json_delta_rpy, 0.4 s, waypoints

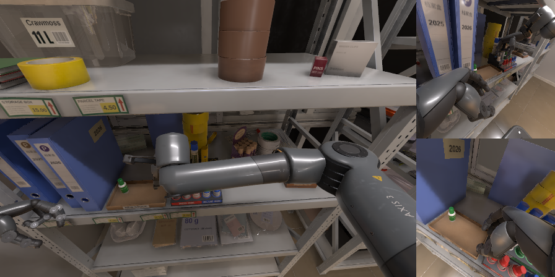R 473 193 1122, -14 28 -95, 97 24 -7, 32, tips 17 22 124, 26 71 124, 6 71 125, -13 40 66. L 305 427 1105, -21 -67 -71, -95 31 0, 35, tips 17 -21 124, 26 -72 125, 6 -73 125, -13 -40 66. Base. Camera 138 4 1534, 81 4 -58, 5 -100 0

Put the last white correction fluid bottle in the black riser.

{"right": {"position": {"x": 52.5, "y": 133.0, "z": -14.8}, "rotation": {"roll": 12.5, "pitch": -1.1, "yaw": 6.7}, "grip": 0.33, "thumb": {"thumb_x": 0.0, "thumb_y": 0.2, "thumb_z": 0.3}, "index": {"index_x": -0.5, "index_y": 0.1, "index_z": 0.0}, "middle": {"middle_x": 0.0, "middle_y": 0.1, "middle_z": 0.0}, "ring": {"ring_x": -0.1, "ring_y": 0.0, "ring_z": -0.5}}, "left": {"position": {"x": -0.2, "y": 0.4, "z": -0.2}, "rotation": {"roll": -0.1, "pitch": 0.0, "yaw": 0.0}, "grip": 0.36, "thumb": {"thumb_x": 0.1, "thumb_y": -0.2, "thumb_z": 0.0}, "index": {"index_x": 0.3, "index_y": 0.0, "index_z": 0.0}, "ring": {"ring_x": -0.3, "ring_y": -0.6, "ring_z": -0.7}}}
